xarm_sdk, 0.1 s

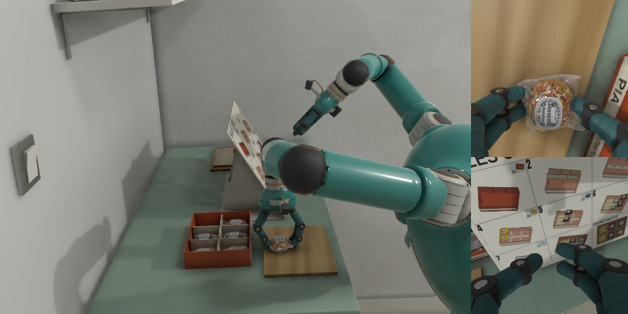R 462 -190 230, 71 -3 -71, -5 -100 -1, 15, tips 0 -16 145, 12 16 147, -12 15 147. L 453 143 31, 0 -1 -100, 92 39 0, 47, tips 0 32 145, 12 -32 147, -12 -32 146. Base. Camera 142 1418 671, 29 -91 -30, -96 -29 -6
right.set_servo_cartesian([462.2, -189.9, 230.3, -179.3, -45.0, -3.5])
right.set_gripper_position(98)
right.move_thumb(0.0, -16.2, 145.0)
right.move_index(11.5, 15.8, 146.9)
right.move_middle(-11.5, 15.1, 146.8)
left.set_servo_cartesian([453.1, 142.6, 31.4, -179.8, 0.4, 113.2])
left.set_gripper_position(319)
left.move_thumb(0.0, 32.3, 145.2)
left.move_index(11.5, -32.4, 146.6)
left.move_middle(-11.5, -31.7, 146.3)
base.move(0.0, 0.0, 0.0)

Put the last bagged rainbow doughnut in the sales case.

right.set_servo_cartesian([462.2, -189.9, 230.3, -179.2, -44.9, -3.6])
right.set_gripper_position(99)
right.move_thumb(0.0, -16.3, 145.0)
right.move_index(11.5, 15.9, 146.9)
right.move_middle(-11.5, 15.2, 146.7)
left.set_servo_cartesian([453.1, 142.6, 33.9, -179.8, 0.4, 113.2])
left.set_gripper_position(293)
left.move_thumb(0.0, 30.6, 145.3)
left.move_index(11.5, -30.9, 146.1)
left.move_middle(-11.5, -30.6, 146.4)
